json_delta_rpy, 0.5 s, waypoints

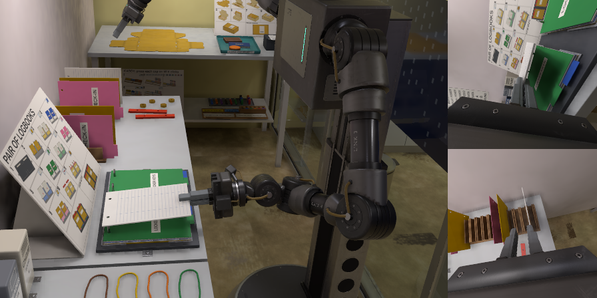R 615 -559 1146, 57 -5 -82, -8 -100 1, 20. L 471 254 933, 99 -5 -9, -9 1 -100, 2. Base. Camera 613 1293 1616, -20 -87 -46, -98 20 5

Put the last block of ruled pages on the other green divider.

{"right": {"position": {"x": 1.3, "y": -19.4, "z": -99.6}, "rotation": {"roll": 0.3, "pitch": 0.0, "yaw": 0.4}}, "left": {"position": {"x": -0.5, "y": 0.9, "z": -7.7}, "rotation": {"roll": -0.1, "pitch": 0.1, "yaw": 0.3}, "grip": 0.00}, "base": {"forward": 0.0, "left": 0.1, "turn_left": 0.0}}
